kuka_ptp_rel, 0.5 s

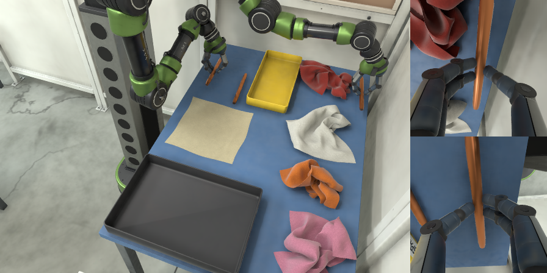R joints -79 -1 121 -41 -105 -118, 217 121 46, 0 0 -100, -100 -3 0, 9, tips 0 -14 144, 12 13 146, -12 13 146. L joints -4 46 52 -6 -58 -171, 794 179 62, 1 0 -100, 100 6 0, 9, tips 0 15 146, 12 -11 145, -12 -10 145. Torso joints 567. Base. Camera 583 -924 892, -24 61 -75, 93 36 0

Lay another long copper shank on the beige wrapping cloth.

R: PTP_REL {A1 0.01, A2 0.30, A3 0.43, A4 -0.14, A5 -0.55, A6 -0.51}
R: GRIP(0.0)
L: PTP_REL {A1 0.02, A2 0.08, A3 0.16, A4 0.03, A5 -0.24, A6 -0.05}
L: GRIP(0.0)
L: SET_thumb({thumb_x 0.0, thumb_y -1.1, thumb_z -1.0})
L: SET_index({index_x 0.0, index_y -1.0, index_z 0.1})
